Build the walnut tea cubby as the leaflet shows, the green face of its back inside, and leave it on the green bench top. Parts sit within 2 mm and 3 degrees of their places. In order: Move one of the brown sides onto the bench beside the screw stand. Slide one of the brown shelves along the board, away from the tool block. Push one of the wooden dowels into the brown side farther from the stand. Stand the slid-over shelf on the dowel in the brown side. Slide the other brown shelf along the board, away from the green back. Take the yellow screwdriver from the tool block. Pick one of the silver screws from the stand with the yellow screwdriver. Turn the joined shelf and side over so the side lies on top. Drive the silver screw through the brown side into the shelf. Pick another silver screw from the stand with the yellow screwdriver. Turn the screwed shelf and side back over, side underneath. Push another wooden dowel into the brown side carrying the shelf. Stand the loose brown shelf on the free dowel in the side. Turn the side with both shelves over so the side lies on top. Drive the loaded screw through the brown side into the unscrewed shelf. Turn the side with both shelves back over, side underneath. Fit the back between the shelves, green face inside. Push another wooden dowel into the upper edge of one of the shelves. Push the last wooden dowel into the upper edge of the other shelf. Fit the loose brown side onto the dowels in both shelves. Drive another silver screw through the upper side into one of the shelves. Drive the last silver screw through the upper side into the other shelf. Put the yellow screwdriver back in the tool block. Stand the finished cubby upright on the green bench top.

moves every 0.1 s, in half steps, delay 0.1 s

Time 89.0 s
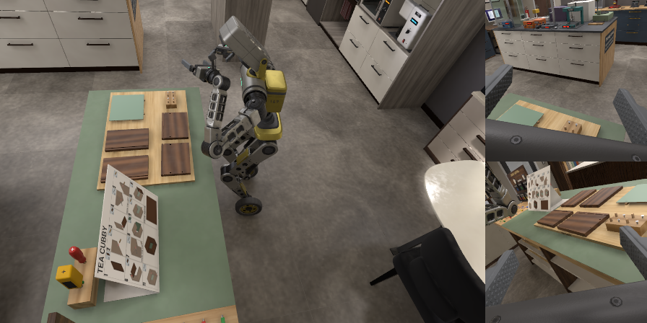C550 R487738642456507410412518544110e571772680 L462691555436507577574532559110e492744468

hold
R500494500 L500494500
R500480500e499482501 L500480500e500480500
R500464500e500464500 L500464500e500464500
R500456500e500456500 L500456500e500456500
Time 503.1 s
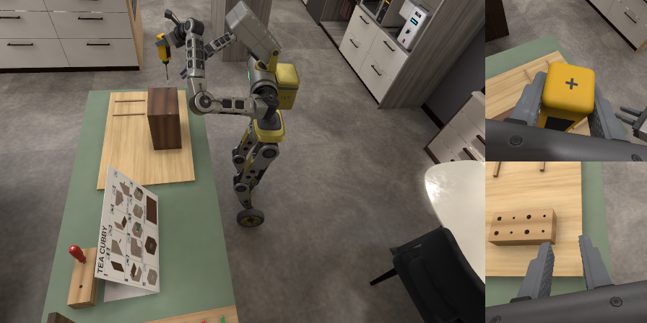C550 R435759620431567473464500593029e527709681 L428668548429556542551500586042e479684473

hold
hold
L500502500
L500506500
L500508500
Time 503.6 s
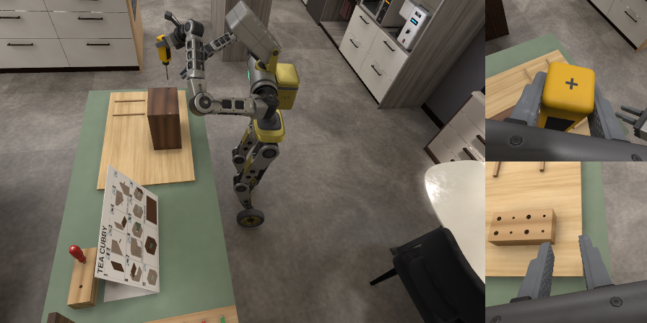C550 R435759620431567473464500593029e527709681 L428669548429556542551500586042e479686472

L500508500
hold
hold
hold
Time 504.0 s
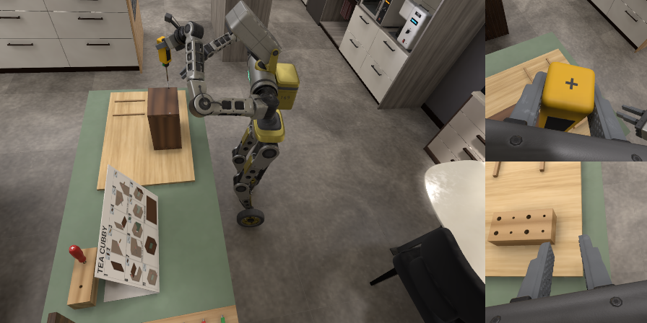C550 R435759620431567473464500593029e527709681 L428671548429556542551500586042e479687472

L501500499
hold
L501504499
L501506501
L501508501
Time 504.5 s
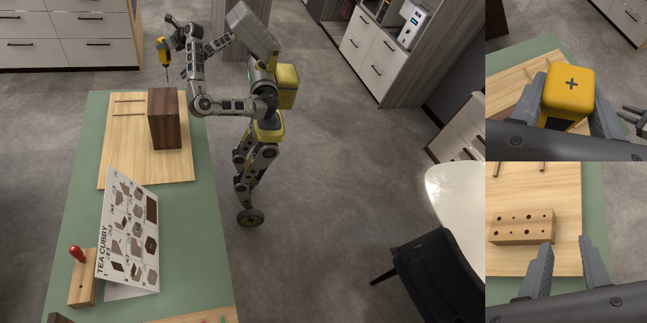C550 R435759620431567473464500593029e527709681 L428671548429556542551500586042e479687471

L500506500
L501504499
hold
hold
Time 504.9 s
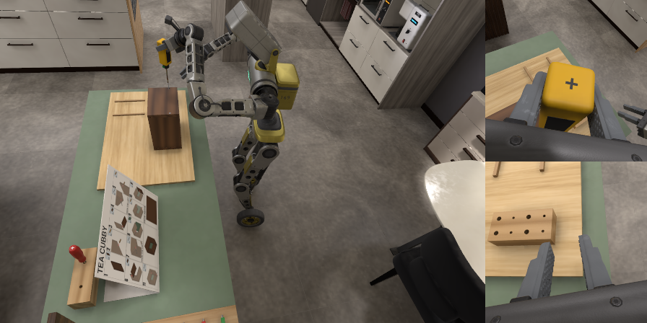C550 R435759620431567473464500593029e527709681 L428673548429556542551500586042e479688471

hold
L501504501
L501510501
L500512500
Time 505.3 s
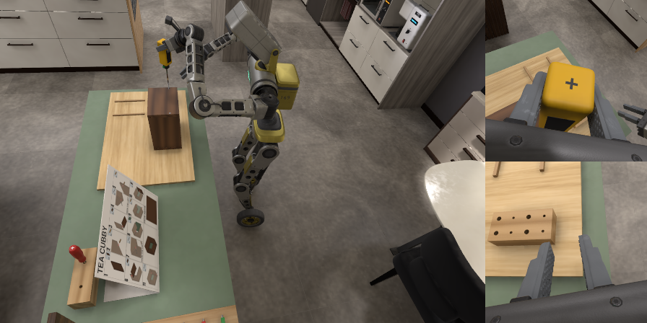C550 R435759620431567473464500593029e527709681 L428673548429556542551500586042e479689471

L500510500
L500508500
L501508499
hold
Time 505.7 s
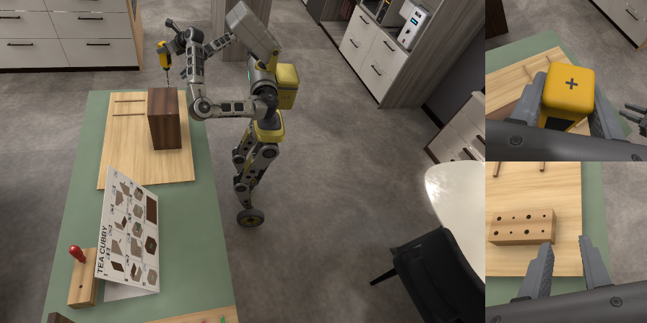C550 R435759620431567473464500593029e527709681 L428676548429556542551500586042e479690470

L500504500
hold
hold
L499508501
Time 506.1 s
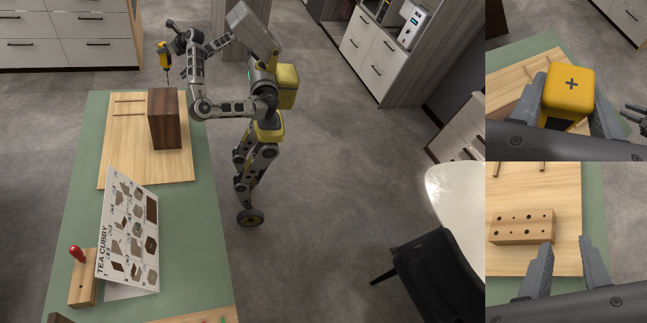C550 R435759620431567473464500593029e527709681 L428676548428556542551500586042e479691470

L499512501
L496518502
L494524503
L494526503
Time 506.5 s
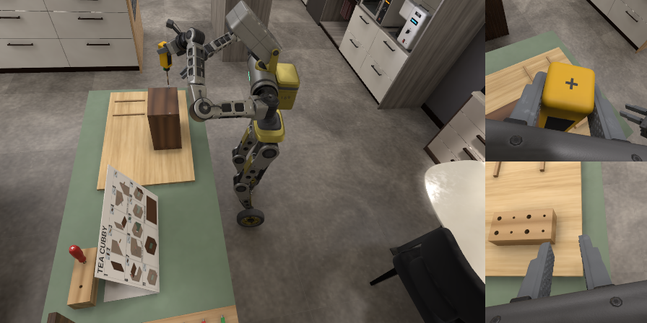C550 R435759620431567473464500593029e527709681 L429676548428555542551500586042e479691470

hold
L493526502498500496500
hold
hold
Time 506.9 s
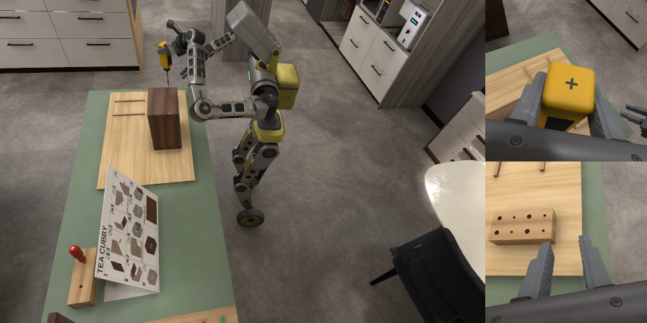C550 R435759620431567473464500593029e527709681 L429676548428555542550500586042e479691470

L492526503
hold
hold
L493524505
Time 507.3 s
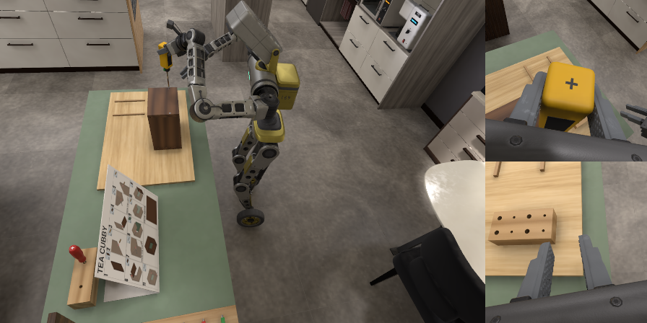C550 R435759620431567473464500593029e527709681 L429677548428555542550500586042e479691470

L493524505
hold
L494524503
hold
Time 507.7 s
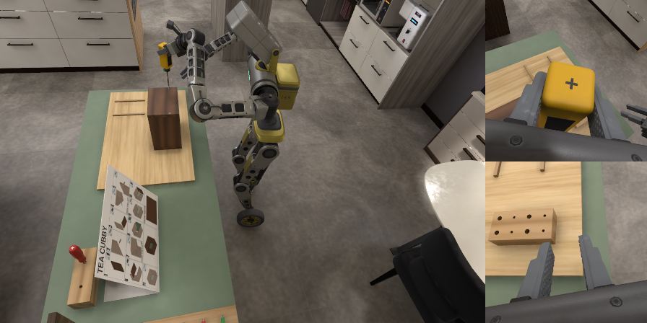C550 R435759620431567473464500593029e527709681 L429677548428555542550500587042e479691469

hold
hold
L493522505
hold
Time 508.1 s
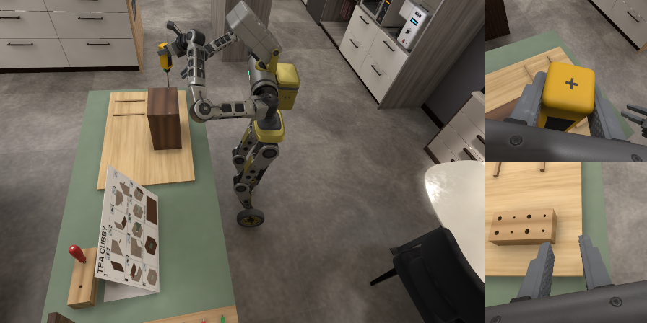C550 R435759620431567473464500593029e527709681 L429677548428555542550500587042e479692469

L494522503
L494522503
hold
hold
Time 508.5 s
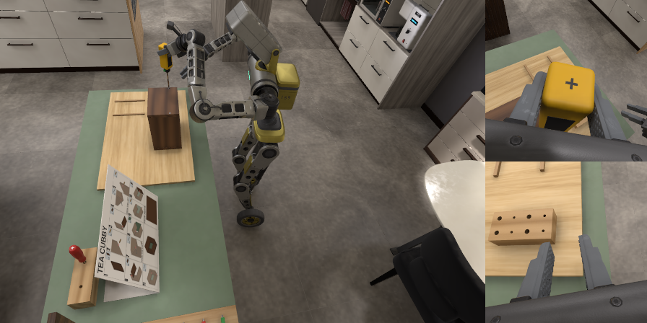C550 R435759620431567473464500593029e527709681 L429678548428555542550500587042e479692469

L494522503
hold
hold
L493522505
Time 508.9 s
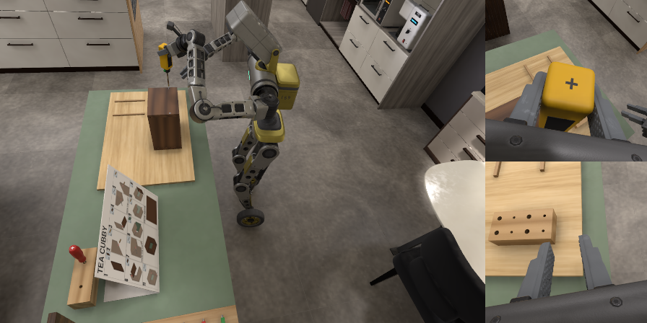C550 R435759620431567473464500593029e527709681 L429678548428555542550500587042e479692469

hold
L494522503
hold
hold
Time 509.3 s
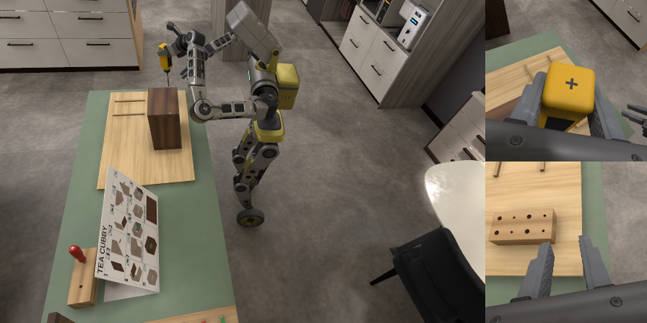C550 R435759620431567473464500593029e527709681 L429678548428555542550500587042e479692469

hold
L494522503
hold
hold
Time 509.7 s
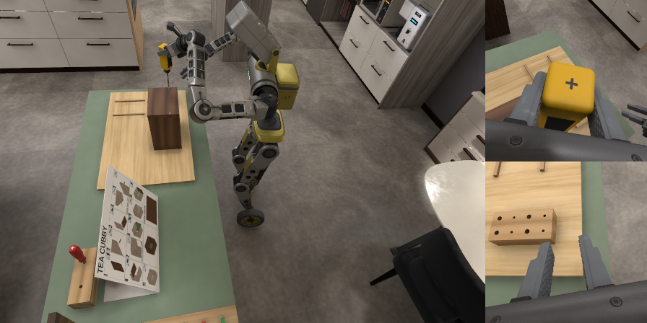C550 R435759620431567473464500593029e527709681 L429678548428555542550500587042e479692469

hold
L494522503
hold
L494522503
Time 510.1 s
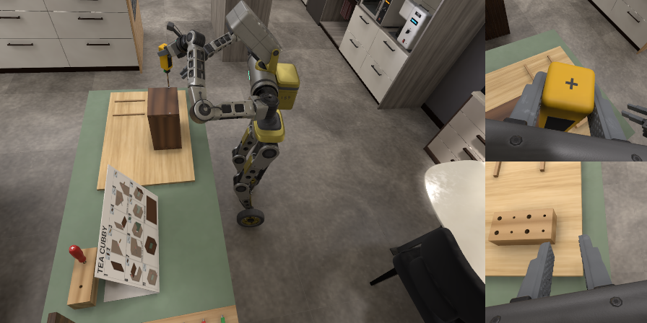C550 R435759620431567473464500593029e527709681 L429678548427555542550500587042e479692469

hold
hold
L494522503
hold
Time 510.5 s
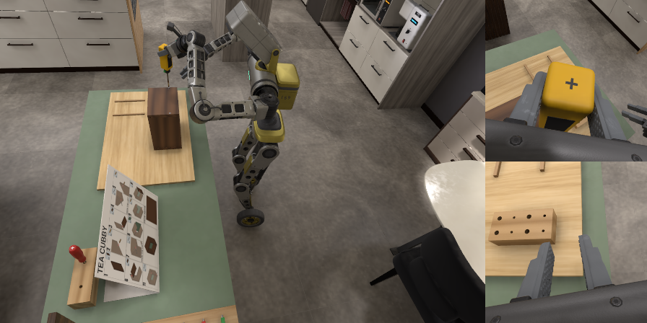C550 R435759620431567473464500593029e527709681 L429679548427555542550500587042e479692469

L494524503
hold
hold
hold
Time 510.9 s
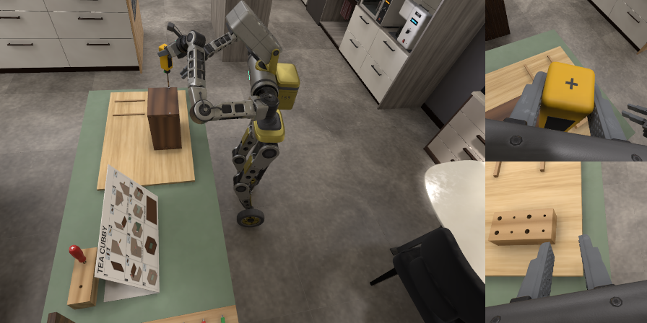C550 R435759620431567473464500593029e527709681 L429679548427555542550500587042e480693469

hold
L494524503
hold
hold
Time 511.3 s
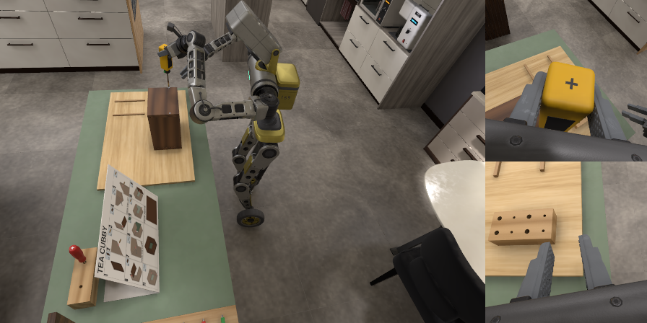C550 R435759620431567473464500593029e527709681 L429679548427555541550500587042e479693469

L493524505
hold
L494524503
L494524503
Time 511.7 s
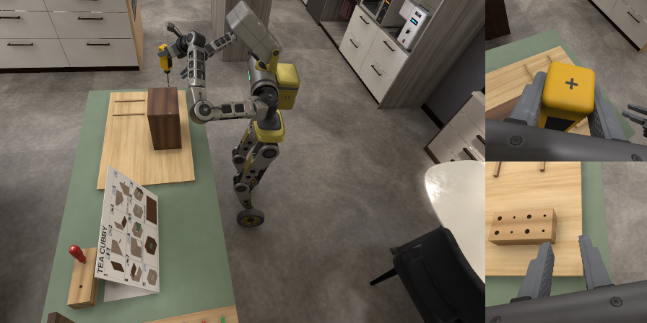C550 R435759620431567473464500593029e527709681 L429679548427555541550500587042e479693469

hold
hold
L494524503
hold
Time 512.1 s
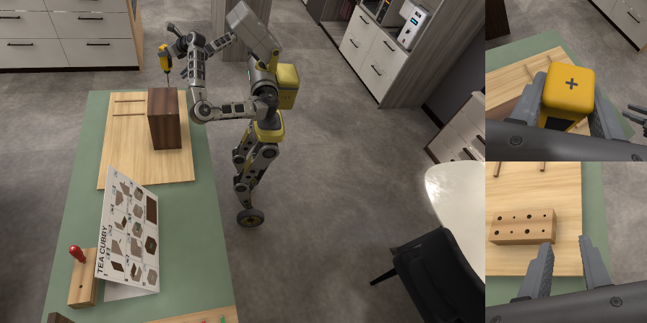C550 R435759620431567473464500593029e527709681 L429679548427555541550500587042e480693469

L494524503
hold
hold
hold
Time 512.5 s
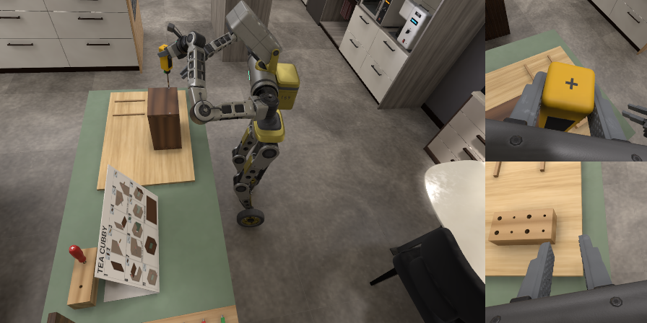C550 R435759620431567473464500593029e527709681 L429679548427555541550500587042e480693469

hold
hold
hold
hold
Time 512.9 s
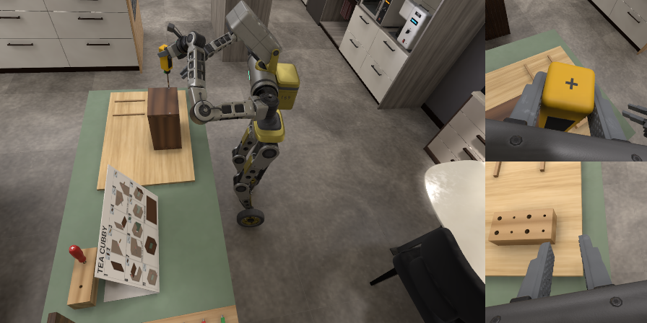C550 R435759620431567473464500593029e527709681 L429679548427555541550500587042e480693469

hold
hold
hold
hold
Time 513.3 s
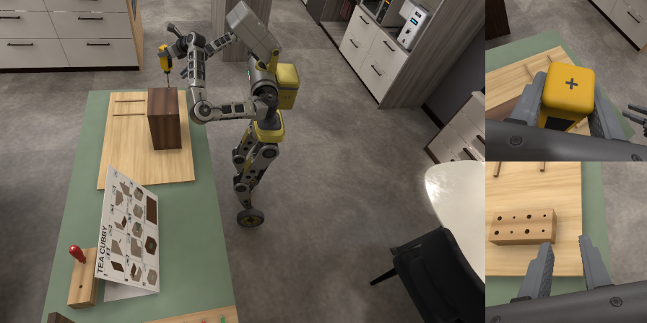C550 R435759620431567473464500593029e527709681 L429680548427555541550500587042e480693469

hold
hold
hold
hold
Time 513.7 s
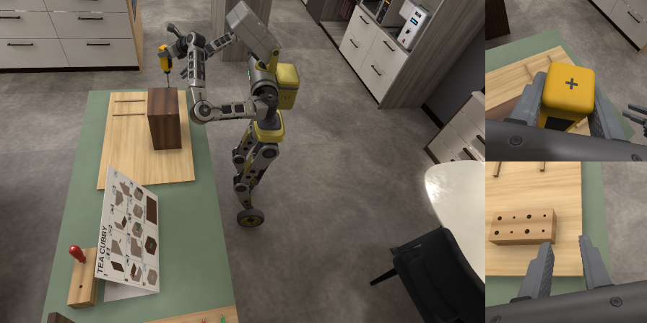C550 R435759620431567473464500593029e527709681 L429680548427555541550500587042e480693469

hold
hold
hold
L494522503
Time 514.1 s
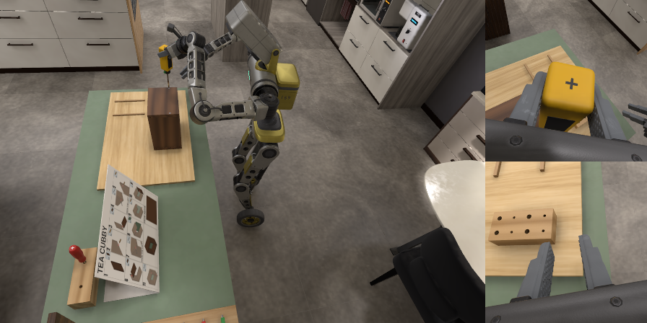C550 R435759620431567473464500593029e527709681 L429680548427555541550500587042e480693469

L494524503
hold
hold
hold
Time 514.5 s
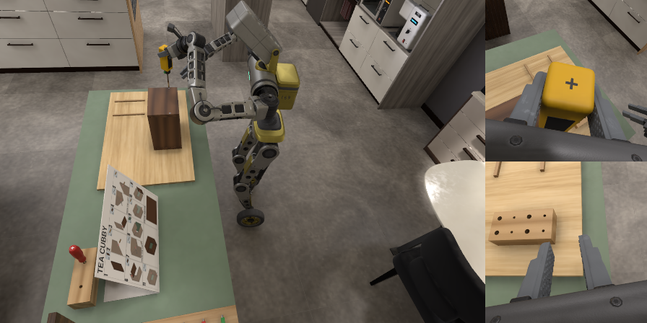C550 R435759620431567473464500593029e527709681 L429680548427555541550500587042e480693468

hold
L494524503
hold
hold
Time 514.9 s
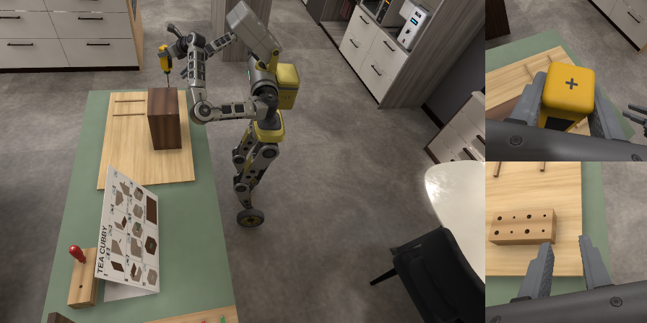C550 R435759620431567473464500593029e527709681 L429680548427555541550500587042e480693468

L494526503
hold
hold
hold
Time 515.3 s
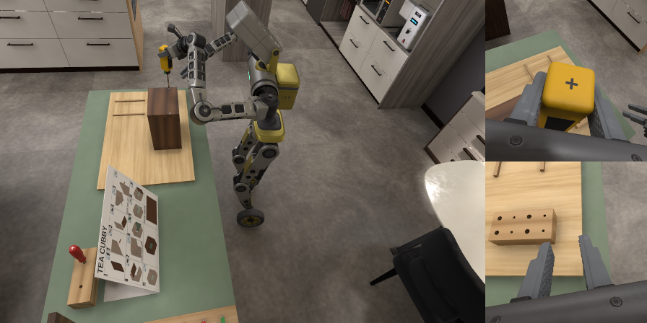C550 R435759620431567473464500593029e527709681 L429680548427554541550500587042e480693468

hold
hold
L493526505
L493528505
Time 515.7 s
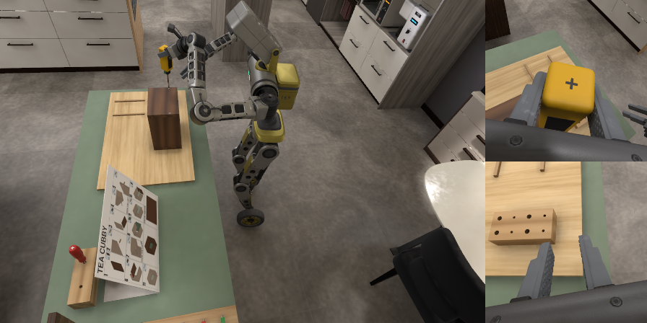C550 R435759620431567473464500593029e527709681 L429680548427554541549500587042e480693468

L493530505
hold
hold
hold
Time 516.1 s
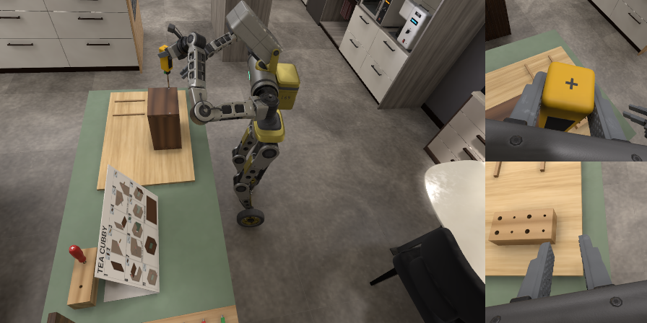C550 R435759620431567473464500593029e527709681 L429680548427554541549500587042e480693468

hold
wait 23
L493524505
L494514503
L497506503
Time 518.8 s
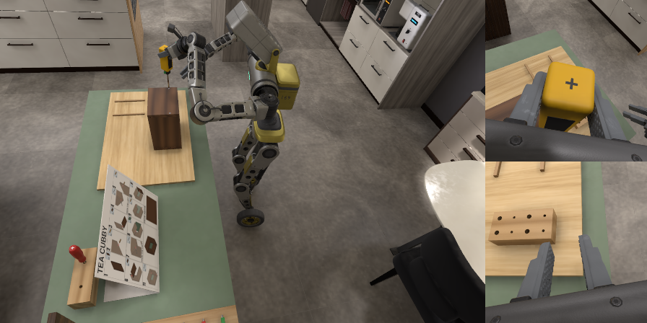C550 R435759620431567473464500593029e527709681 L429680548427555541550500587042e480693468

L499498501
L501486501
L503474500
L504456496
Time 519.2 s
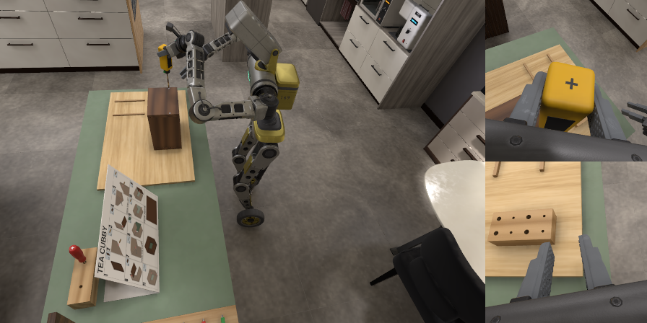C550 R435759620431567473464500593029e527709681 L429679548429556542551500586042e479692469

L504450487500498500500
L509462451500494500500
L516480414500490503500
L519492393501488501500
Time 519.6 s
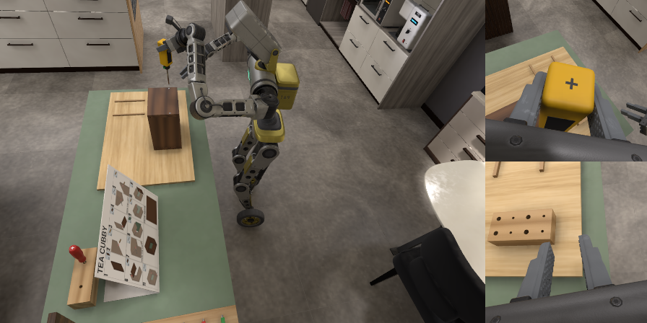C550 R435759620431567473464500593029e527709681 L430670541428556540548500588042e481687468

L521498391500488500500
L519502396500488500500
L519502396500488500500
L521500394500488500500
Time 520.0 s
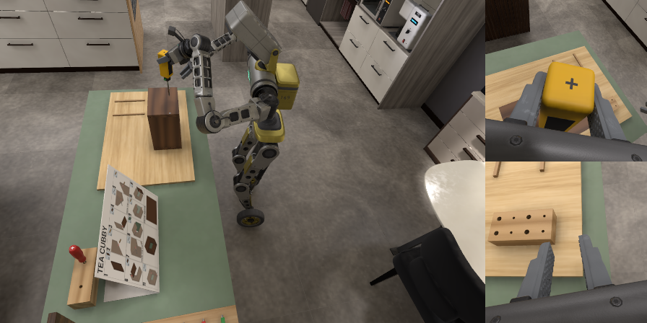C550 R435759620431567473464500593029e527709681 L434670518424556533540500592042e489690453

L521500394500488500500
L521498394500490500500
L521498394500490500500
L521500394500488500500
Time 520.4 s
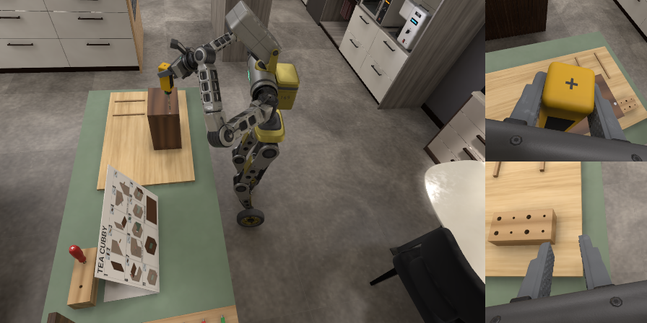C550 R435759620431567473464500593029e527709681 L439670494422556527532500595042e501694440

L522500396500486500500
L522498396500488500500
L519498396500488500500
L519498393500488500500
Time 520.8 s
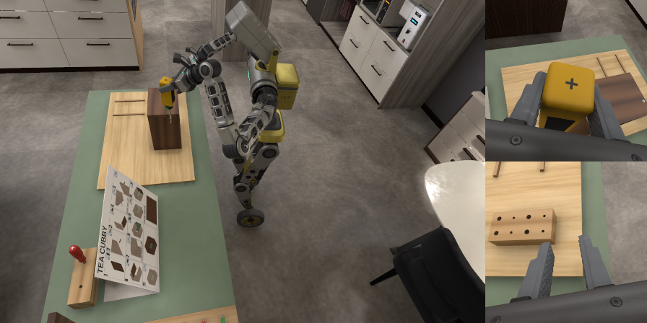C550 R435759620431567473464500593029e527709681 L444670471419556520524500597042e515697430

L521500394500488500500
L522500396500488500500
L521498400500488500500
L517498416500490500500
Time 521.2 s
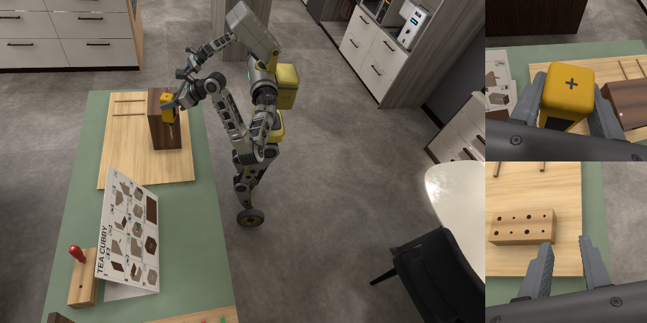C550 R435759620431567473464500593029e527709681 L448670448418556513515500599042e529699425

L513498436499492501500
L507500466
hold
hold
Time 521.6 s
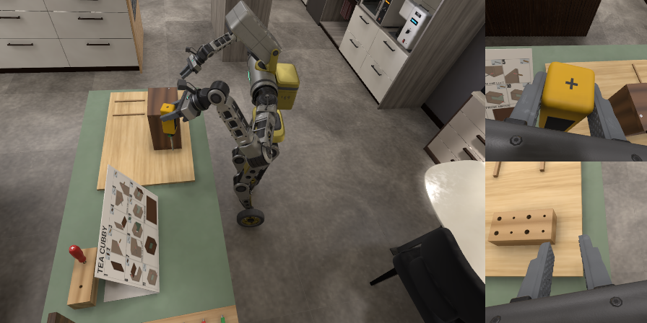C550 R435759620431567473464500593029e527709681 L451670437417556509511501599042e536699423

hold
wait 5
B500500499
B500500494
B500500487
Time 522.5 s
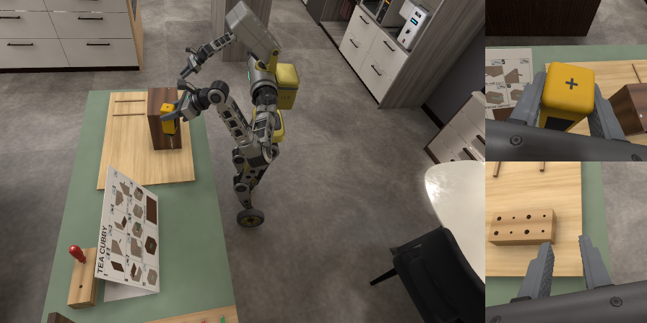C550 R435759620431567473464500593029e527709681 L451670437417556509511501599042e536699423

B500500479
L500500503 B500500473
R501500501 B500500466
L499498501 B500500460
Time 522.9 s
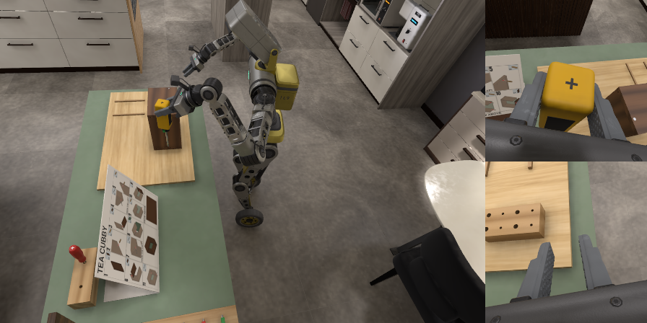C550 R439759627430567477469500595029e534709682 L444670444418556513516500599042e529699425

B500500454
B500500448
R501500501 L501498501 B500500443
B500500438
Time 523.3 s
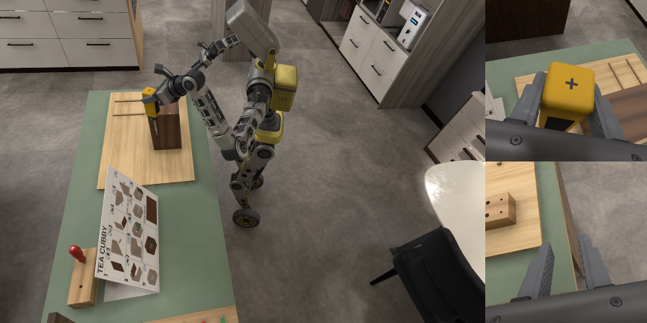C550 R450759642427567487483500598029e553709684 L430670460421556525530500595042e511699430

R501500501 L501498501 B500500433
B500500429
R500500503500502500500 B500500426
L501498501 B500500423
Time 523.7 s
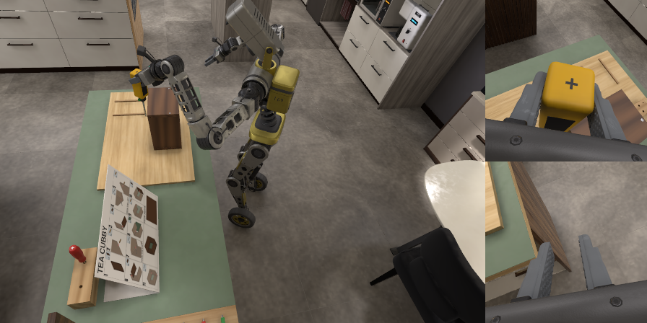C550 R471759662426567502503500600029e579709682 L414670488427556540548500588042e487699442

B500500420
B500500418
B500500417
B500500416
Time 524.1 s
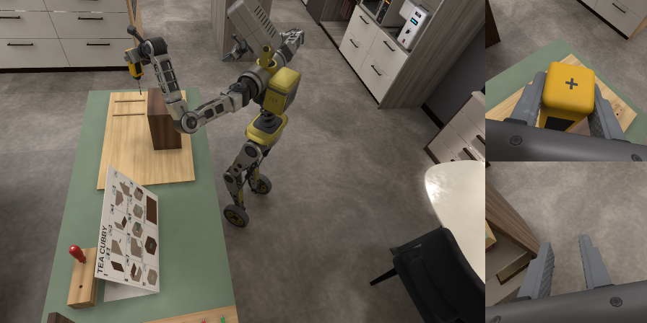C550 R499759680429567520527500596029e609709673 L402670524439556556568500573042e463699462

B500500416
B500500416
B500500417
B500500419
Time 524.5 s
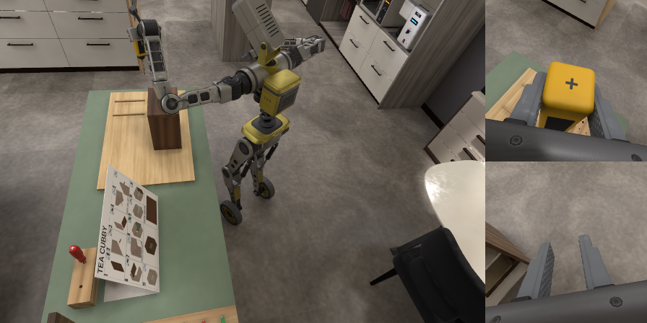C550 R533759691436567538551500586029e638709656 L400670564455556570584500554042e443699489

B500500421
B500500424
B500500427
B500500431
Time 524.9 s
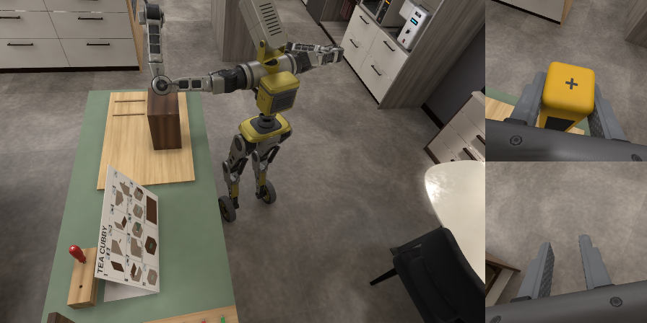C550 R571759692449567553572500569029e665709628 L409670606475556579596500529042e429699525

B500500435
B500500440
R499500499 B500499445
B500499451
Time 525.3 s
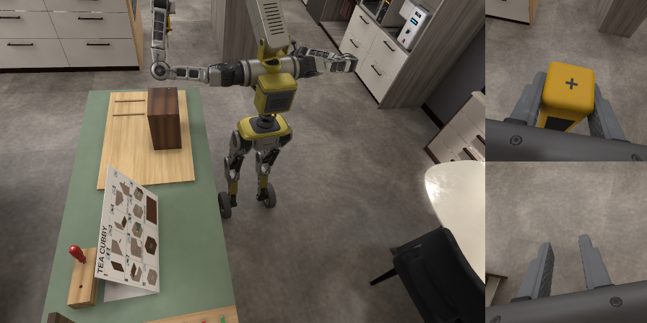C550 R594759688458567561583500556029e674709612 L420670631489556582599501513042e426699544

L500498497 B500500457
B500501463
B500500469
R499500501 B500500475
